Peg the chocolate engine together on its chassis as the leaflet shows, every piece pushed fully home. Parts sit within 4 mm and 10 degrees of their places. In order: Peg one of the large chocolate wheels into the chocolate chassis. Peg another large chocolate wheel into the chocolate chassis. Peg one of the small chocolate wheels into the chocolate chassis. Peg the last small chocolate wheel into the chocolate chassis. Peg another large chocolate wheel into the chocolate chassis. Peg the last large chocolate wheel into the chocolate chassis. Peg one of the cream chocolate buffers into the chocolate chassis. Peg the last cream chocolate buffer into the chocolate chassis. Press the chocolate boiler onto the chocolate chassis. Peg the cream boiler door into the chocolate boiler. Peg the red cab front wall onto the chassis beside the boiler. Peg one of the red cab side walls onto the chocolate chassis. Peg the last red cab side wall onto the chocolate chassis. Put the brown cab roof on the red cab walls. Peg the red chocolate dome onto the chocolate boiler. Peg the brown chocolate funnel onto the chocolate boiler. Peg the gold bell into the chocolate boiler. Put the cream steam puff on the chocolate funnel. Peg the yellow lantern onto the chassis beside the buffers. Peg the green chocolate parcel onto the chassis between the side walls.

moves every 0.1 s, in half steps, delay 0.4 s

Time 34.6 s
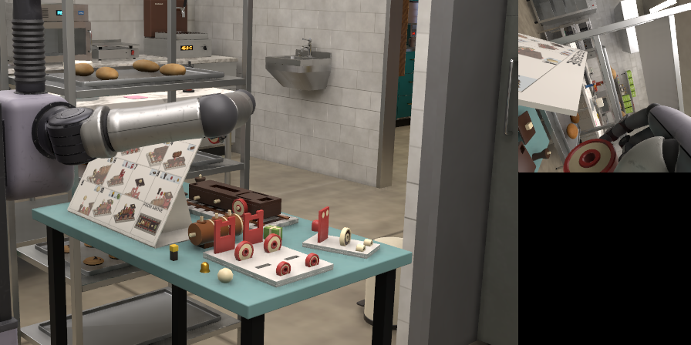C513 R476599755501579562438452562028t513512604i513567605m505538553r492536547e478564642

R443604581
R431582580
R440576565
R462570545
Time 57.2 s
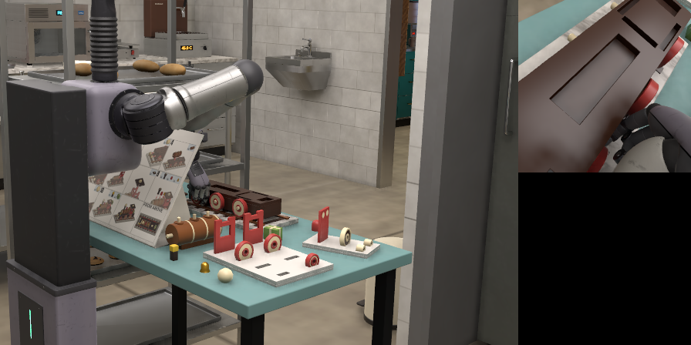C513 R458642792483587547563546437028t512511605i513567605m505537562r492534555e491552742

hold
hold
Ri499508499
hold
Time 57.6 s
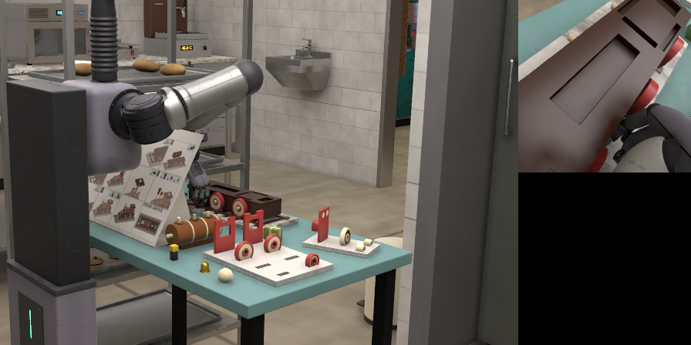C513 R458642792483587547563546437028t512511605i513567605m505537562r492534555e491552742

hold
hold
Ri500507500
hold
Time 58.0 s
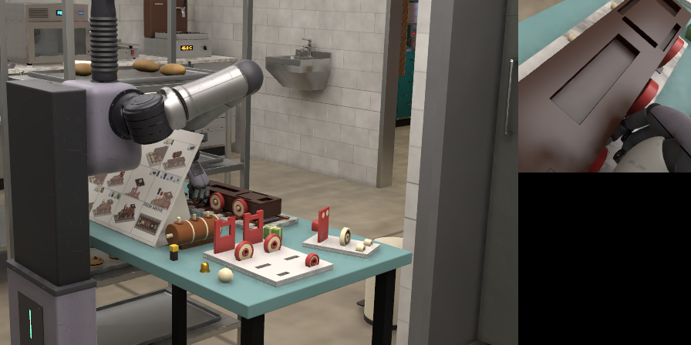C513 R458642792483587547563546437029t512511605i512568605m505537562r492534555e491552742

hold
Ri499507501
hold
hold
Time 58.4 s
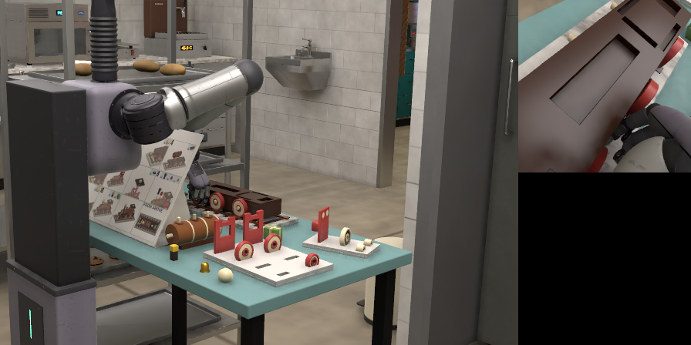C513 R458642792483587547563546437029t512511605i513569605m505537562r492534555e491552742

Ri500507500
hold
R500498500
R503480495
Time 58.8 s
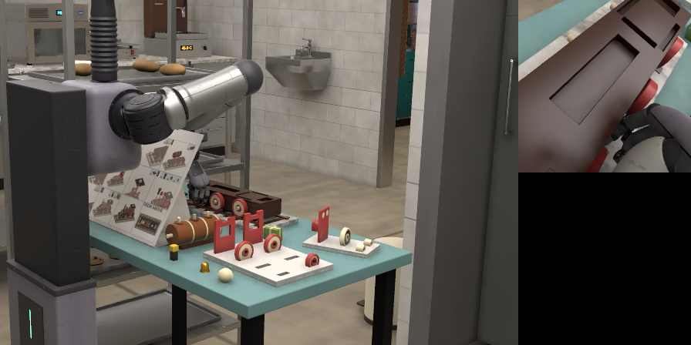C513 R458641792483587547563546437029t512511605i512568606m505537562r492534555e491552742

R506454489500502500500t500499500i499508499e508474472
R509416482500510498500i500503499e508454458
R515394466497520495500i500496500e507440443
R537404431494534491500i500494500e513440424
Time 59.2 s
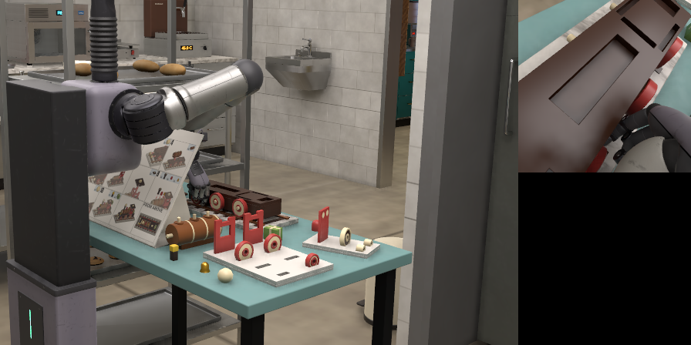C513 R458641792483587547563546437029t512511605i513569606m505537562r492534555e491551741

R558432394491546488500i500495500e521450406
R575462368489556486500e529466392
R584482354487564484500e526478388
R586492352483570485500e524490389
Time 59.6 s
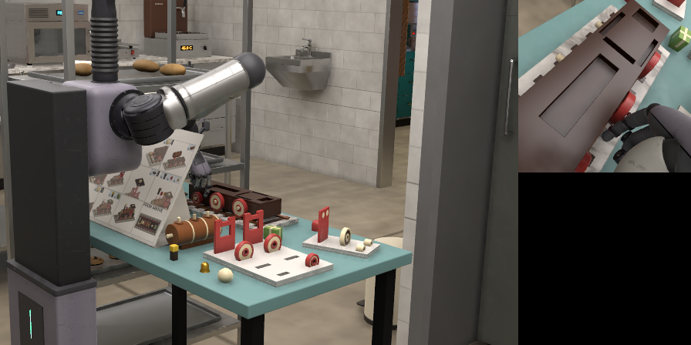C513 R461629789487587547559545433032t512510605i512573605m505537562r492534555e492543733

R586498352481576486500e520498388
R586498352477580488500e517508384
R588500351475582489500e512516379
R590500351474582491500e507526376
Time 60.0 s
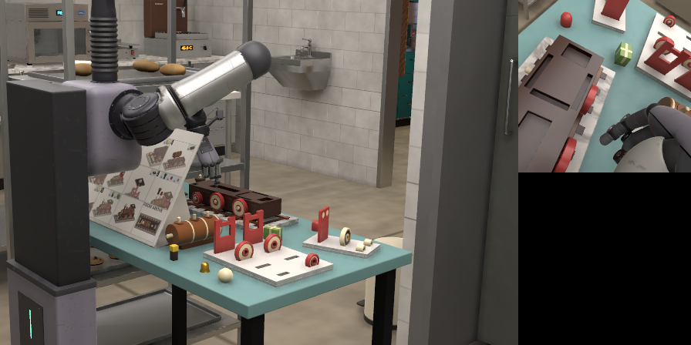C513 R473622768507590543539537416030t512510605i512569605m505537562r492534555e497538715

R590500353474582493500e498534374
R590500353474580495500e492544373
R590502353475578497500e483546379
R592502352476574501500e474536393
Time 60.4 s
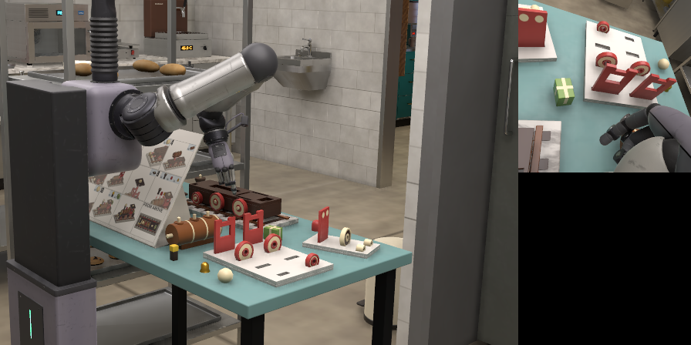C513 R488622744528593524501525403030t512510605i512569605m505537562r492534555e499540696

R592502352476570503500e470524412
R592504352478562504500e467496439
R592506352480554504500e470466474
R594516350486540503500e474456495
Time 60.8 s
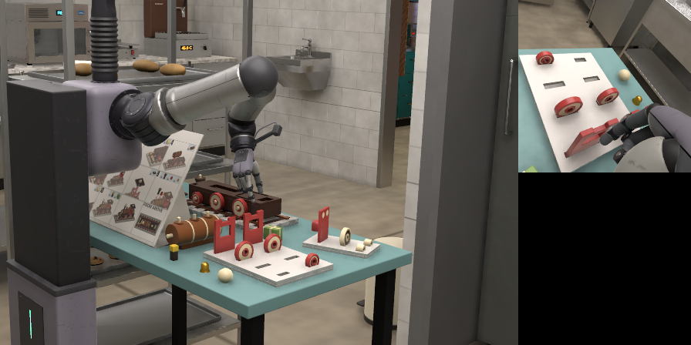C513 R503622719535594498460513410030t512510605i512569605m505537562r492534555e496547676

R590526355490528500500e485476495
R575544378e498508490
R556558407
R533562442
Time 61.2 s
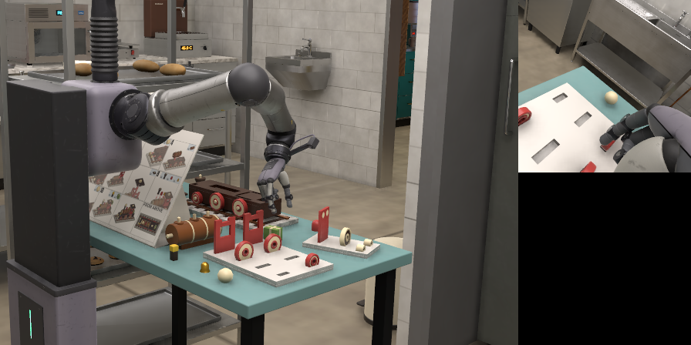C513 R518623696527594478432502427030t512510605i512569605m505537562r492534555e491545669

R516554470
R506534489
hold
hold
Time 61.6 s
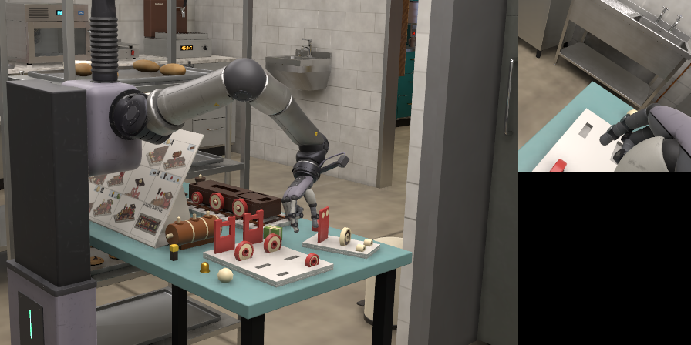C513 R529632676524593473425500434030t512510605i512569605m505537562r492534555e492547667

hold
hold
hold
hold
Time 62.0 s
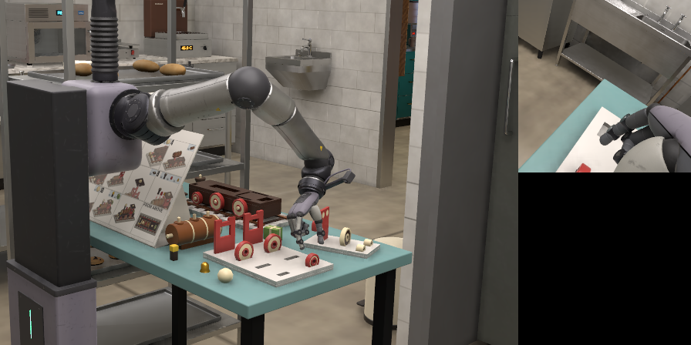C513 R530636675525593472425500434030t512510605i512569605m505537562r492534555e493549668

hold
hold
hold
hold
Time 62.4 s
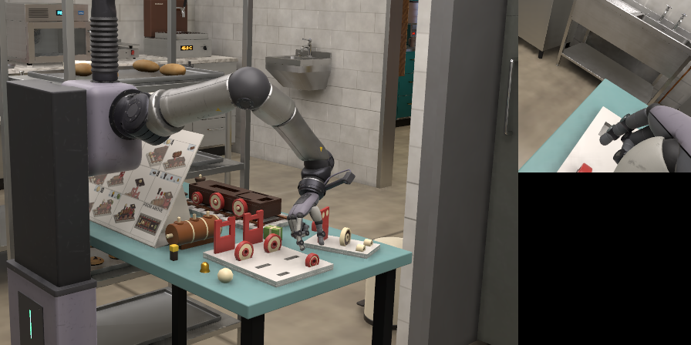C513 R530636674525593472425500434030t512510605i512569605m505537562r492534555e493549668

hold
hold
hold
hold
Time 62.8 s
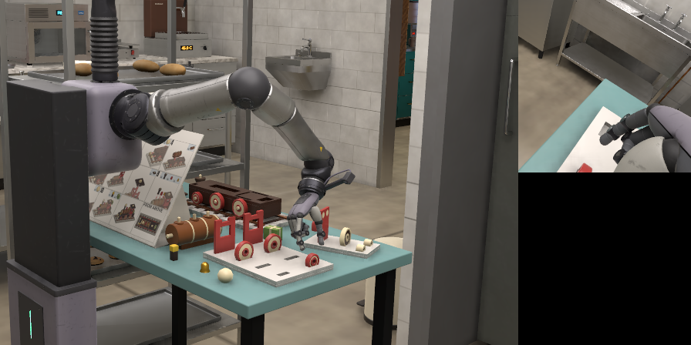C513 R530636674525593472425500434030t512510605i512569605m505537562r492534555e493549668

hold
hold
hold
hold
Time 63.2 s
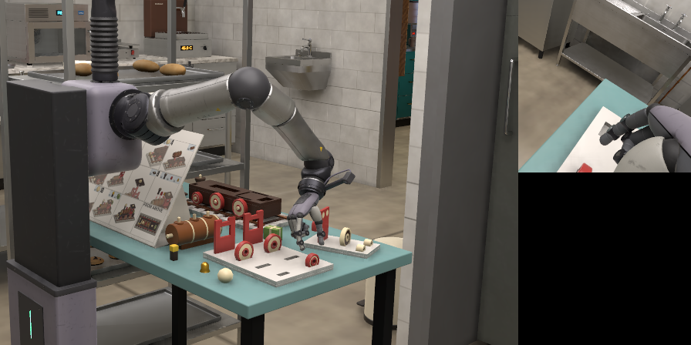C513 R530636674525593472425500434030t512510605i512569605m505537562r492534555e493549668

hold
R499516504
R499532506500502500500
R499544506e516532509
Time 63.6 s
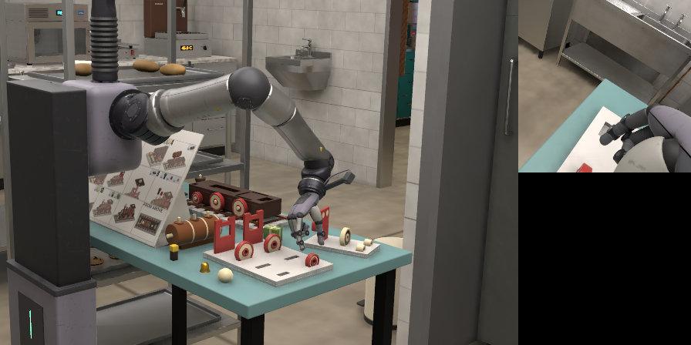C513 R530636674525593472425500434030t512510605i512569605m505537562r492534555e493549668

R499544504i500499500e516534509
R498538502t501504500i501495500m500500499
R498528502t500502500i500498500m499500500
R498516502t500504500i500496500m500500499
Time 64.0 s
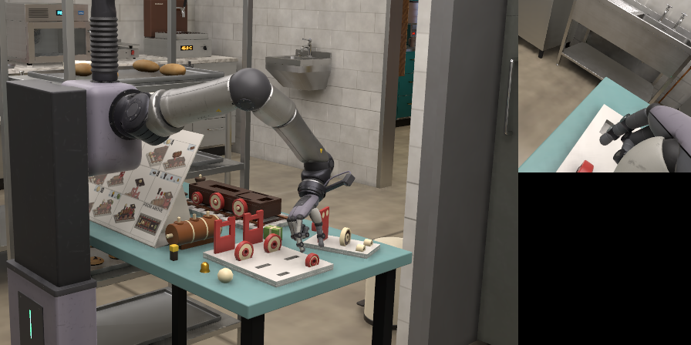C513 R530639675525593472425500434030t512510605i512569605m505537562r492534555e495552669

Rt500499500i500501500m500500501
Rt500499500
R498500500t500503500i500496500
Rt500505500
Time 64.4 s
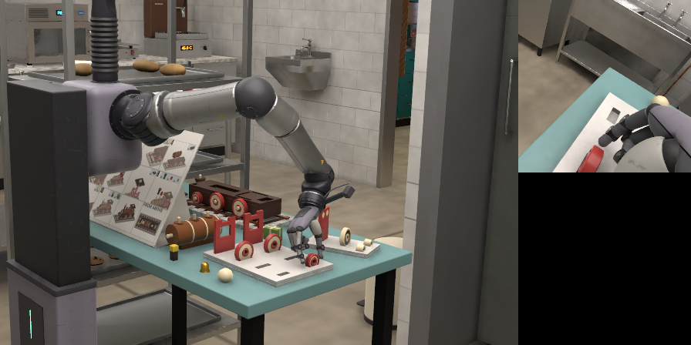C513 R531645675525593472425500434027t513512605i513566605m505537562r492534555e497555670

Rt500505500i500495500
Rt500505500i500496500
Rt500501500i500496500
Rt500503499m500500499
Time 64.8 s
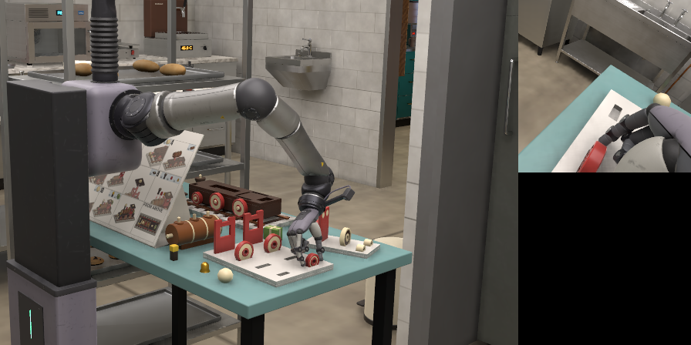C513 R531646675525593472425500434024t513514605i513564605m505537563r492534555e497555670

Rt500508498i501493498m500500497r500500498
Rt501512498i501490498
Rt501511498m500500497r500500497
Rt501511498i501489498m500500497
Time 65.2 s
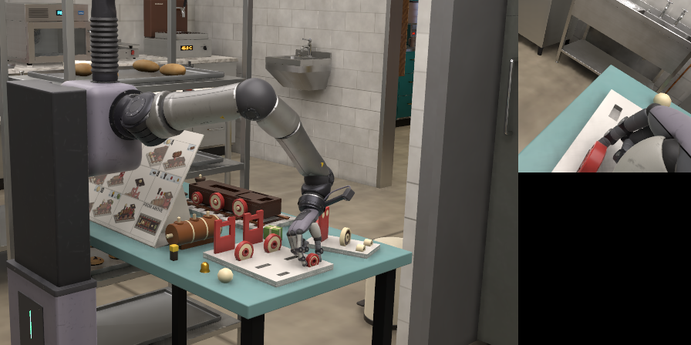C513 R531646675525593472425500434020t513516605i513561605m505537563r492534555e497555670

Rr500500498
Rm500500497r500500498
hold
Rm500500497r500500498
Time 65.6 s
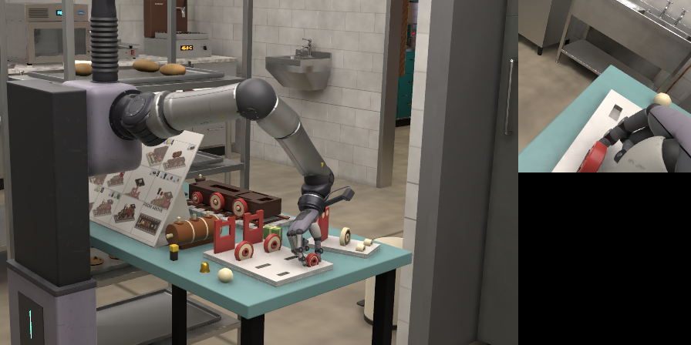C513 R531646675525593472425500434018t513518604i513561605m505537559r492534553e497555670

hold
Rm500500498r500500498
hold
hold
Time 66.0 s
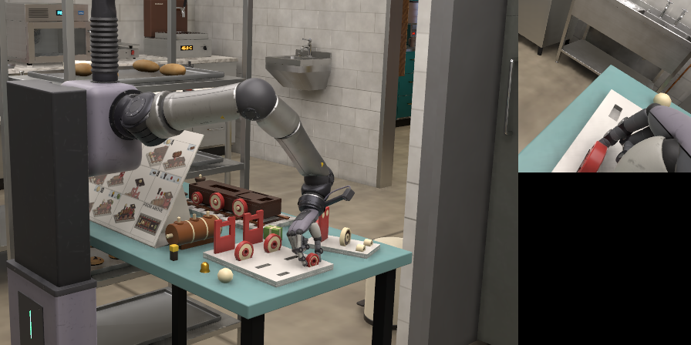C513 R531646675525593472425500434018t513518604i513560605m505537556r492534551e497555670

Rm500501499r500501499
hold
hold
hold
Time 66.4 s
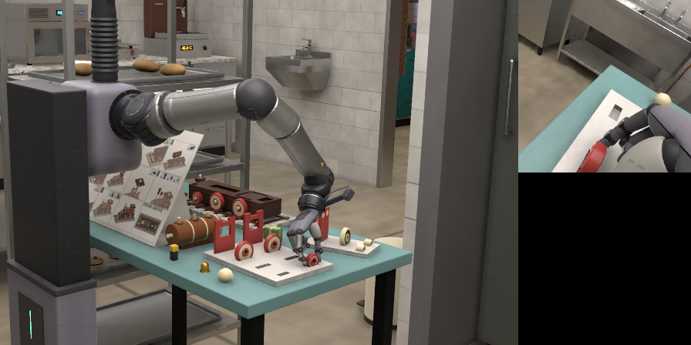C513 R531646675525593472425500434018t513518604i513560605m505537554r492534548e497555670

R498486500r500501499
R498472502
R499450506500504500500
R499430515500510500500e486472491
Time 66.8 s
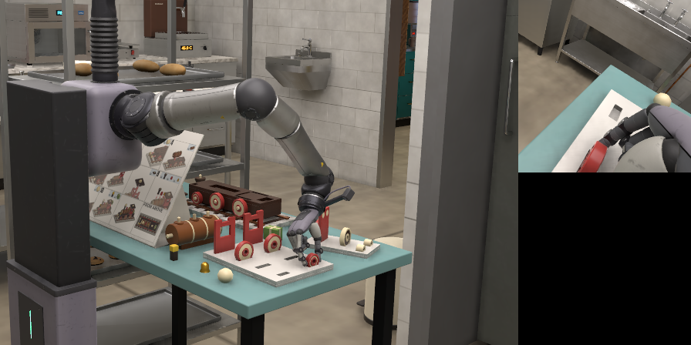C513 R531646675525593472425500434018t513518604i513560605m505538553r492535548e497555670

R499410545500520500500e493468507
R501402582498528500500
R503416622498536500500
R503442653498544500500
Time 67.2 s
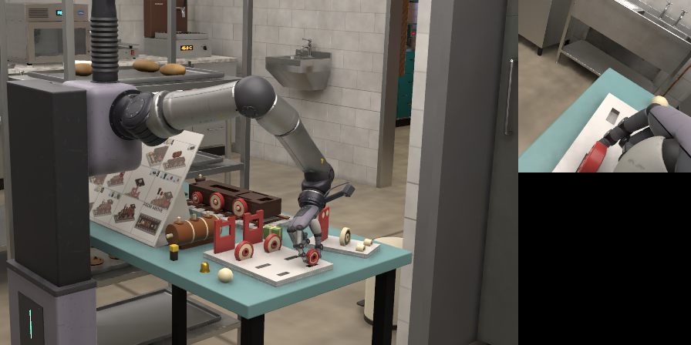C513 R531641676525593472424500435018t513518604i513560605m505538553r492536547e495552669

R499468672500550500500
R491488682500554500500
R479498684502558502500
R464502683502560502500
